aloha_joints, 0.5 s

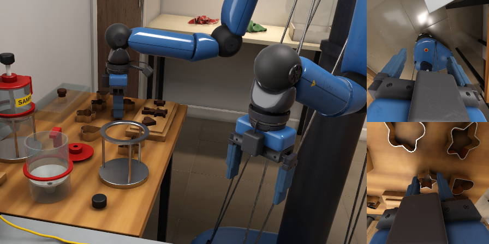R joints 8 6 92 0 -98 6, 468 -265 24, 0 1 -100, -23 -97 -1, 41. L joints 17 -11 125 0 -114 8, 339 296 110, 0 0 -100, 42 -91 0, 94. Torso joints 737. Base. Camera 715 796 507, -36 -83 -42, -93 37 8
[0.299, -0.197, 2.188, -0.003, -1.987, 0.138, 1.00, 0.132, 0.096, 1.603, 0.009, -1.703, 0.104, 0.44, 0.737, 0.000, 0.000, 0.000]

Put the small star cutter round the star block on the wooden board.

[0.299, -0.198, 2.189, -0.003, -1.987, 0.138, 1.00, 0.182, -0.045, 1.933, 0.009, -1.887, 0.046, 0.37, 0.737, 0.000, 0.000, 0.000]
